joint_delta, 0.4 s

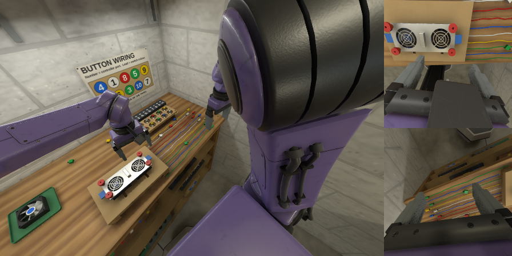R joints 169 -19 -37 124 45 -72 -29, 357 -389 251, 0 0 -100, 0 100 0, 94. L joints 120 3 68 80 96 93 -140, 476 -63 202, 0 0 -100, 0 -100 0, 94. Torso joints 773. Base. Camera 113 -49 630, 53 -44 -72, -63 -77 0

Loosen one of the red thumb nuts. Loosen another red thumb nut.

R501501497502498501497500 L499496500496500501501500 B501500522
